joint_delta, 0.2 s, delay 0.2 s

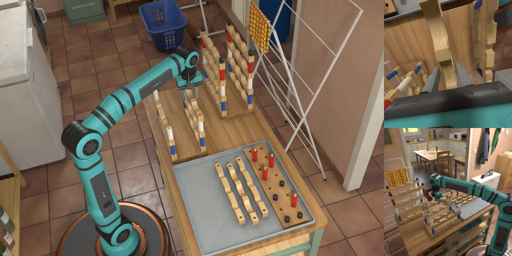R joints -47 -3 91 0 92 -62, 442 411 1074, 0 0 -100, -95 -33 0, 39. Base. Camera 610 -987 2300, -9 70 -71, 100 4 -8

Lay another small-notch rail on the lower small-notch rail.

R510503445500552489500 B500500500
